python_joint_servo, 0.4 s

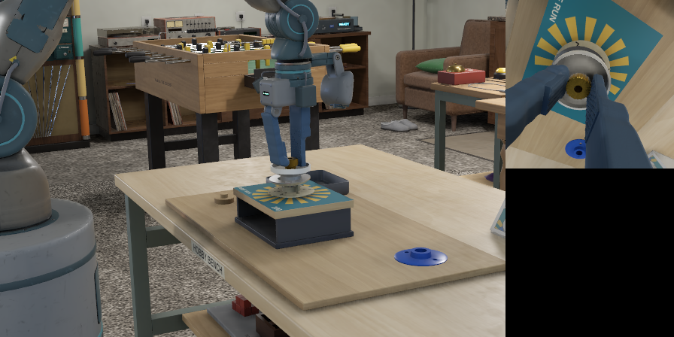R joints 1 25 108 -1 46 77, 543 -9 141, 0 -1 -100, 98 22 0, 25. Torso joints 145. Camera -70 -1352 460, 36 91 -22, 93 -37 -4
arm.servo_j([0.014, 0.443, 1.888, -0.010, 0.805, 1.342])
arm.gripper.move(0.025)
torso.move(0.145)

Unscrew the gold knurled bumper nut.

arm.servo_j([0.003, 0.432, 1.906, 0.000, 0.806, 0.367])
arm.gripper.move(0.000)
